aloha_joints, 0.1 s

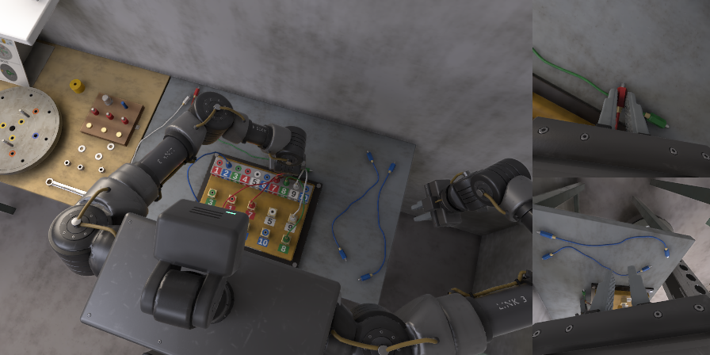R joints 98 62 -122 109 -59 12 21, 412 -381 197, -13 28 -95, -91 -42 0, 21. L joints 70 -7 -119 72 -63 -30 11, 505 20 22, 31 11 -94, 33 -95 0, 13. Torso joints 896. Base. Camera 83 -101 1238, 27 13 -95, 32 -95 -4
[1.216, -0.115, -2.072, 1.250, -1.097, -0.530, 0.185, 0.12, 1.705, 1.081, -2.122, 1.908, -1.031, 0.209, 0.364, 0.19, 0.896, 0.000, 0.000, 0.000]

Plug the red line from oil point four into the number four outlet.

[1.223, -0.108, -2.065, 1.256, -1.092, -0.520, 0.179, 0.00, 1.705, 1.081, -2.122, 1.907, -1.031, 0.209, 0.364, 0.19, 0.896, 0.000, 0.000, 0.000]
